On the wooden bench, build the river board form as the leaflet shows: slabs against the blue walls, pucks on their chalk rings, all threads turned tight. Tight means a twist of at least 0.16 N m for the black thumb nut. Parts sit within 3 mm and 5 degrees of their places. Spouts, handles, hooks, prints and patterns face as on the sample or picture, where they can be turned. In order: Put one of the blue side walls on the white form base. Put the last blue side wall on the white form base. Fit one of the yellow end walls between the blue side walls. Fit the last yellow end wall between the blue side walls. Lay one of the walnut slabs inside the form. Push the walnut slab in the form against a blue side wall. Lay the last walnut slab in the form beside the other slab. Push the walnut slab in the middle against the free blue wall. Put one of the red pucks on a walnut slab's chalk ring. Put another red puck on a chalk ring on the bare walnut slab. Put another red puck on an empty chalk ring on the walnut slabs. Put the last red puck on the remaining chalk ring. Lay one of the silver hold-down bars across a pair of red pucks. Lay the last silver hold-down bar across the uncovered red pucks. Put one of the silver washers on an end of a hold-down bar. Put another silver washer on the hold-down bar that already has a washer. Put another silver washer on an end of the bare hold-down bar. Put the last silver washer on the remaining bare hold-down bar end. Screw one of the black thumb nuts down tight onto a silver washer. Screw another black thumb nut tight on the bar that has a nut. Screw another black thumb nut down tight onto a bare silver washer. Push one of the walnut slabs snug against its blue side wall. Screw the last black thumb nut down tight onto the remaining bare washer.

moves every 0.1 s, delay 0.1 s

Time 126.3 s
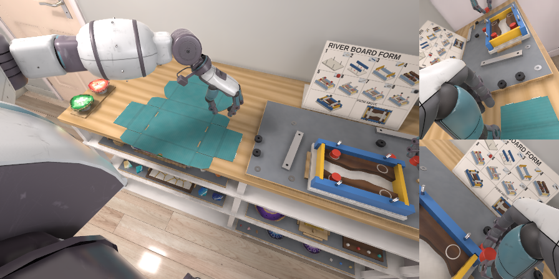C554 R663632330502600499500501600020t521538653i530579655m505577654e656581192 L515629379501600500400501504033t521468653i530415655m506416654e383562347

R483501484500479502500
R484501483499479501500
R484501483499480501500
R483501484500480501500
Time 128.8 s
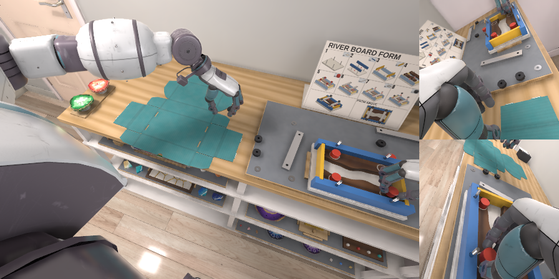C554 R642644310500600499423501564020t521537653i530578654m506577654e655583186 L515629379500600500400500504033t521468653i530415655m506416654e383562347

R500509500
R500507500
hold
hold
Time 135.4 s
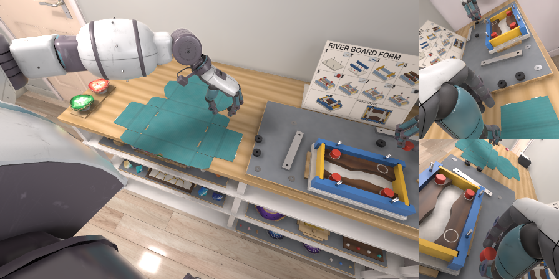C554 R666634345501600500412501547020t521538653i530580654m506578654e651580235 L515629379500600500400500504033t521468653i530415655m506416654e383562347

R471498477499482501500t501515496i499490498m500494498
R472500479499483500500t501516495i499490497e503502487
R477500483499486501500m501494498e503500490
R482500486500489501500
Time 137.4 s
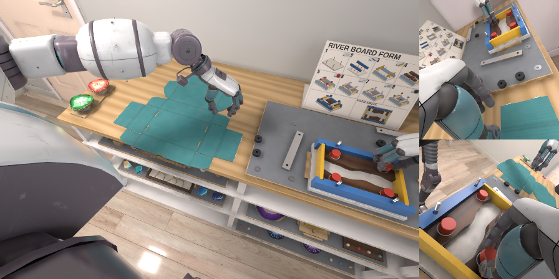C554 R650645332499600500402499517020t521538653i530580654m506577654e650586227 L515629379500600500400500504033t521468653i530415655m506416654e383562347

R500508500
hold
hold
hold
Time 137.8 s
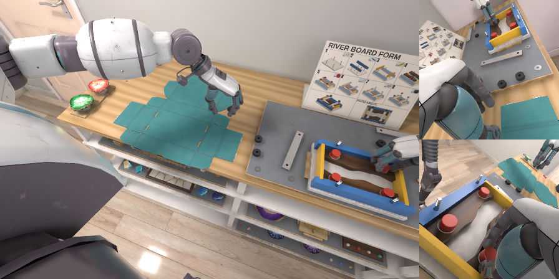C554 R651648333500600500402500517020t521538653i530580654m506577654e650588227 L515628379501600500400500504033t521468653i530415655m506416654e383562347

hold
R500501500500499500500t500508498i500495499m500497499
Rt500503500i500498500m500499500
Rt500499500i500501500m500501500
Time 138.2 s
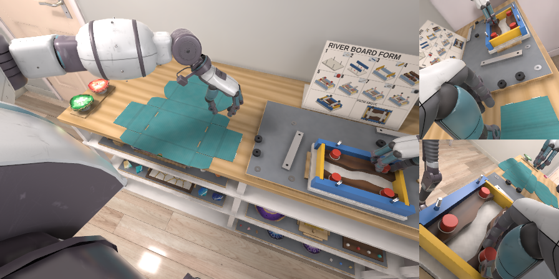C554 R650648333500600500401500517020t521538653i530580654m505577654e650587227 L515628379500600500400500504033t521468653i530415655m506416654e383562347

hold
Rt500499500i500501500m500501500
R501500500t500499500i500501500m500501500
R501496500t500496500i500503500m500503500
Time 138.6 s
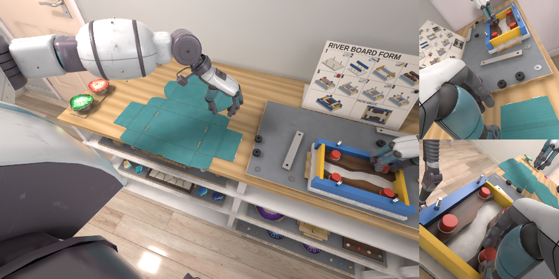C554 R650648333500600500401500517023t521537653i530581655m505579654e650587227 L515629379500600500400500504033t521468653i530415655m506416654e383562347

R501491500t500494500i500505500m500505500
R500481500t500496500i500504500
R500475500i500501500m500502500e505488498
R500471500i500498500m500501500
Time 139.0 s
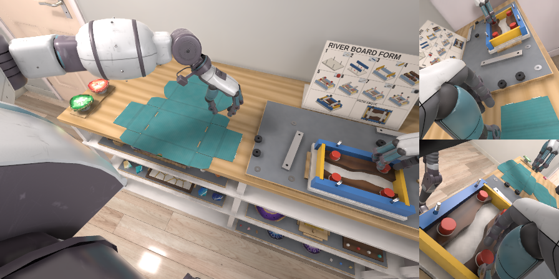C554 R651643332500600500401500517033t521532653i530586655m505584655e650586227 L515628379500600500400500504033t521468653i530415655m506416654e383562346

R499473500500501500500
R499479500
R500485500
R501492500i499500500
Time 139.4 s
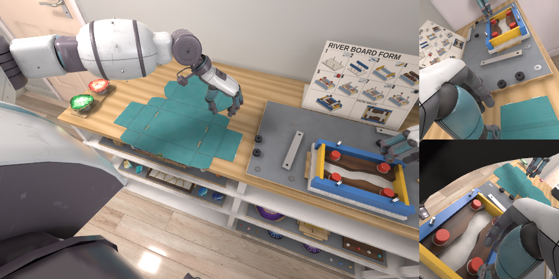C554 R651633333500600500402500517032t521532653i530584655m505584655e652582226 L515629379500600500400500504033t521468653i530415655m506416654e383562347

R500498500
hold
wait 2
R493500503500501501500t501503500i500497500m500497500
R484500506500502502500t501504499m501498499
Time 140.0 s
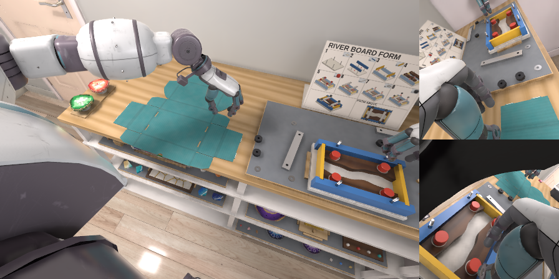C554 R651632333500600500402500517032t521532653i529584655m505584655e653581226 L515629379500600500400500504033t521468653i530415655m506416654e383562347

R471501511501504504500t501501500i500499500m500499500
R462500514502506505500t500501500i500499500m500499500e496510500
R454500517502507506500t501507499i500495499m500498500e495512500
R452500518502507507500t500501500i500499500m500498500e493513502
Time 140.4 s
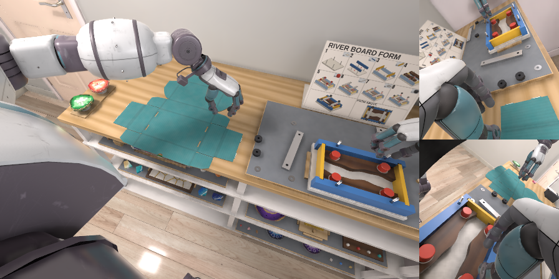C554 R640632337495600501403495523028t521534653i529582655m506582654e651585226 L515629379500600500400500504033t521468653i530415655m506416654e383562347

R450501518502507508500t500504499i500497499e491516502
R451500519503508508500t499497501i500502501e491516502
R451502518503508507500
R451504518503507507500
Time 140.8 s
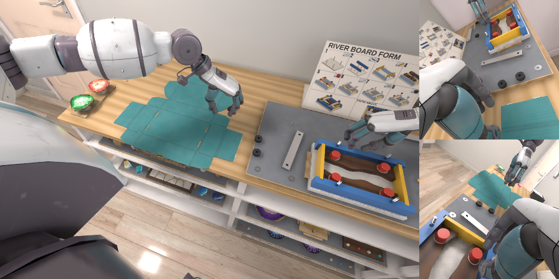C554 R620632344486599504406486532022t522538652i529579654m506580654e648590228 L515629379501600500400501504033t521468653i530415655m506416654e383562347

R451508518504507507500t500499500
R452514517504508507500
R455521515503507506500e486523501
R460525514503506506500e486522501
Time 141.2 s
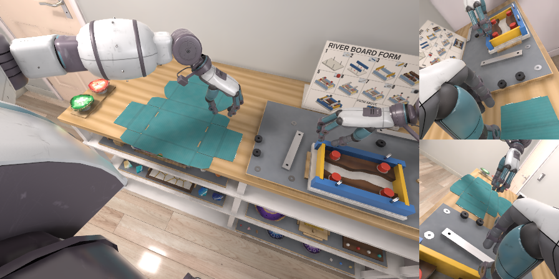C554 R600635351478597510412476541025t521535653i529581655m506580654e643598229 L515629379500600500400500504033t521468653i530415655m506416654e383562347

R468528512503505505500
R476530508503504504500
R487524505
R493517502
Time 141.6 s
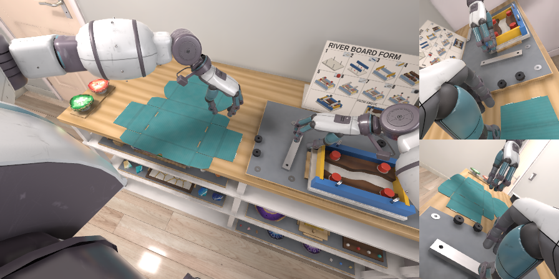C554 R586645356473595515417469546025t521535653i529581655m506580654e637607229 L515629379500600500400500504033t521468653i530415655m506416654e383562346

R498508501
hold
hold
hold
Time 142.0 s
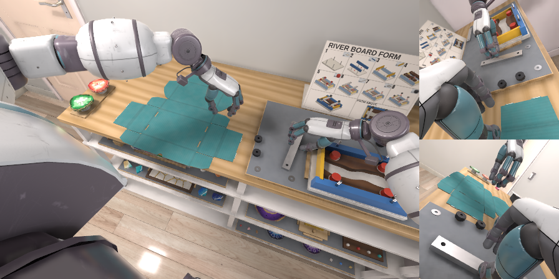C554 R584650357472595516417468546025t521535653i529581655m506580654e635609229 L515628379500600500400500504033t521468653i530415655m506416654e383562347

R501506499500501500500
R501511499
R501514499
R499510501
R497507502
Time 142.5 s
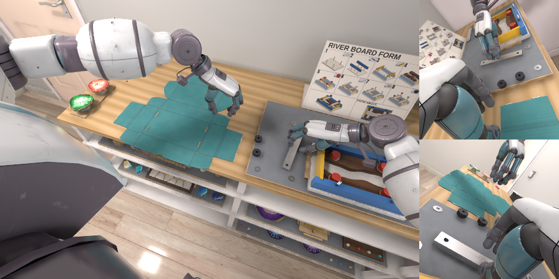C554 R585653356472595516418468547025t521535653i529581655m506580654e635610229 L515629379500600500400500504033t521468653i530415655m506416654e383562347

R494503504
R491500505
R489499506
R490500505
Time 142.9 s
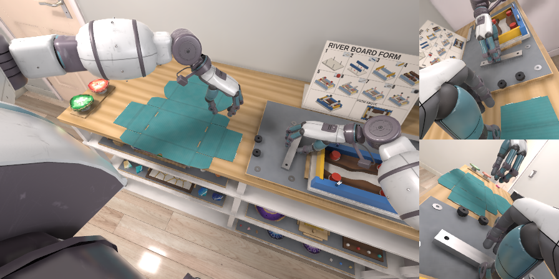C554 R583655358472595516418468547026t521535653i529581655m506580654e633611230 L515628379500600500400500504033t521468653i530415655m506416654e383562347

R493500504
R498498502
R500495500500500501500
R501489499
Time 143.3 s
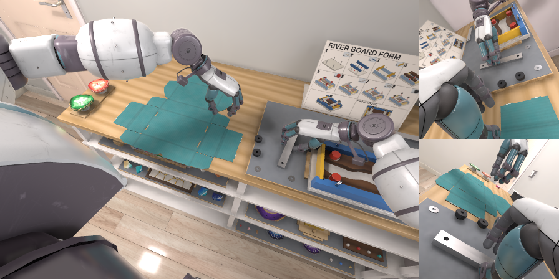C554 R580655359473595516418468547026t521535653i529581655m506580654e632612232 L515629379500600500400500504033t521468653i530415655m506416654e383562346

R501485499
R501488500
hold
hold
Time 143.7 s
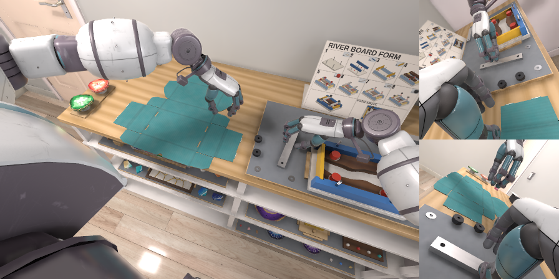C554 R580650359472595516418468547026t521535653i529581655m506580654e633610232 L515628379501600500400501504033t521468653i530415655m506416654e383562347

hold
hold
R507492502500503500500e506493498
R515483505500507500500
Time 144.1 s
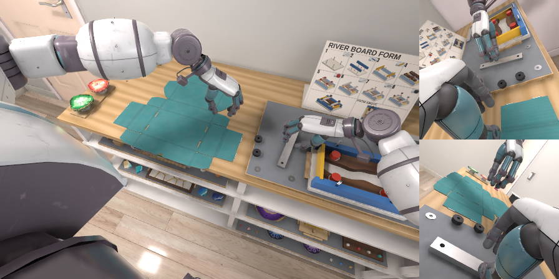C554 R580650359472595516418467547026t521535653i529581655m506580654e633610232 L515629379500600500400500504033t521468653i530415655m506416654e383562346

R528473508500512500500
R536472510500516500500
R544475512500518500500
R546482513501519500500
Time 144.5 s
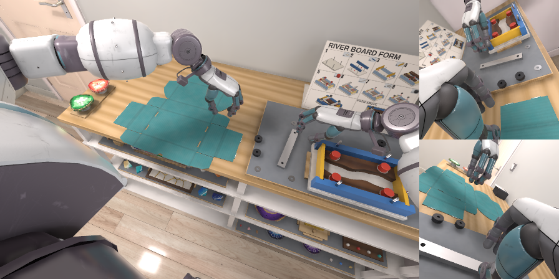C554 R592640363475595521428468561026t521535653i529581655m506580654e638606229 L515629379501600500400501504033t521468653i530415655m506416654e383562347

R547492513500520500500
R546498513500521500500
R545500513500521499500
R546501513501520499500e507493492
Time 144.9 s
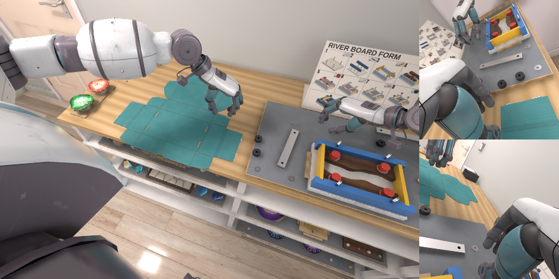C554 R611636369482595526448468579026t521535653i529581655m506580654e642602225 L515629379501600500400501504033t521468653i530415655m506416654e383562347

R546500513501520499500
R546501514501520499500
R546501514500521499500
R546501514500521499500
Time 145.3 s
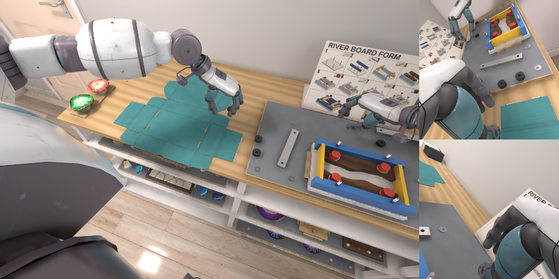C554 R630636374490595531471468590026t521535653i529581655m506580654e644600223 L515628379500600500400500504033t521468653i530415655m506416654e383562347

R546501514500521499500
R546503514501520499500
R546506514501520499500
R545509514500520499500
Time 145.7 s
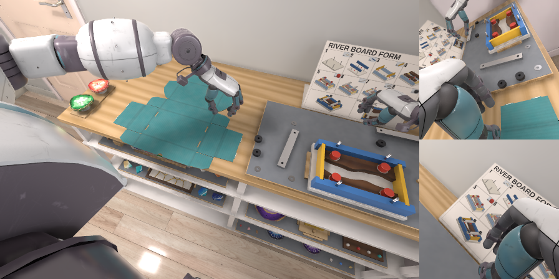C554 R649637380499595532497468595026t521535653i529581655m506580654e644599225 L515628379500600500400500504033t521468653i530415655m506416654e383562347

R543510514500520499500
R539511513500518499500
R531514510500514499500
R523515508500511498500
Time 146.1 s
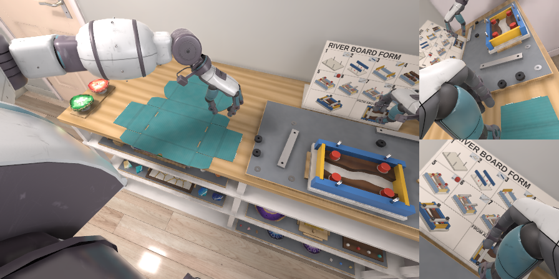C554 R666640385507595531521468592026t521535653i529581655m506580654e640601231 L515629379500600500400500504033t521468653i530415655m506416654e383562346

R514516504500507498500
R506515502
R502510500
hold
